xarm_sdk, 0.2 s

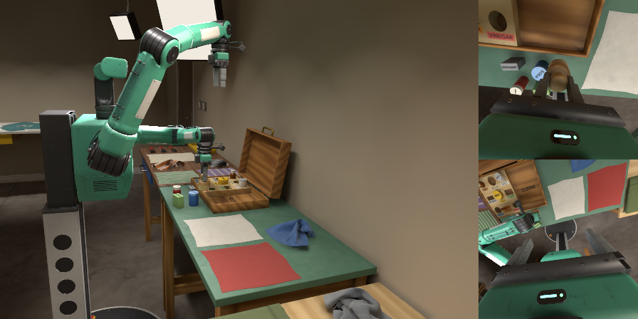R 499 -44 605, 0 0 -100, 0 -100 0, 110. L 476 132 157, -1 0 -100, 0 -100 0, 35. Base. Camera 150 -1482 648, 29 93 -24, 96 -29 3
right.set_servo_cartesian([499.3, -43.9, 605.4, 180.0, 0.1, 0.0])
right.set_gripper_position(850)
left.set_servo_cartesian([475.6, 131.8, 156.5, 179.7, 0.6, 0.1])
left.set_gripper_position(268)
base.move(0.0, 0.0, 0.0)

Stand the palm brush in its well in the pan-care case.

right.set_servo_cartesian([499.3, -43.7, 605.5, 179.9, 0.1, 0.0])
left.set_servo_cartesian([508.9, 165.7, 155.9, 179.9, 0.4, 0.1])
left.set_gripper_position(233)
